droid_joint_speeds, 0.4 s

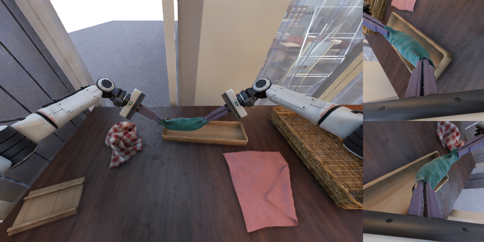R joints 76 39 -83 63 129 -68 47, 579 -124 119, 0 75 -66, 59 53 61, 4. L joints 70 35 -69 61 118 -73 51, 580 107 118, -1 -75 -66, -58 54 -61, 3. Torso joints 360. Base. Head 0 45. Camera 152 0 532, 71 0 -70, 0 -100 0

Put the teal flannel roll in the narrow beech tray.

[-0.03, 0.13, 0.07, -0.08, 0.01, -0.11, -0.10, 0.95, 0.05, -0.28, -0.01, -0.22, -0.06, -0.01, 0.00, 1.00, 0.000, 0.000, 0.000, 0.000, 0.00, 0.00]
